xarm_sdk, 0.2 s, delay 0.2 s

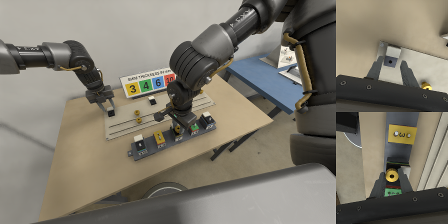R 365 -100 950, 0 0 -100, 86 52 0, 29. L 589 239 903, 0 0 -100, 26 -96 0, 42. Base. Head -10 50. Camera 126 -13 1364, 63 -11 -77, -17 -99 0
right.set_servo_cartesian([364.9, -100.2, 950.3, -179.8, -0.1, 121.2])
right.set_gripper_position(226)
left.set_servo_cartesian([589.3, 238.9, 902.6, -179.9, 0.1, 15.3])
left.set_gripper_position(324)
base.move(0.0, 0.0, 0.0)
head.move(-9.9, 50.5)

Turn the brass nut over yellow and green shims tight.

right.set_servo_cartesian([365.0, -100.2, 950.1, -179.7, -0.1, 68.6])
right.set_gripper_position(0)
left.set_servo_cartesian([589.0, 239.2, 902.5, -179.9, 0.1, 15.3])
head.move(-10.1, 50.5)
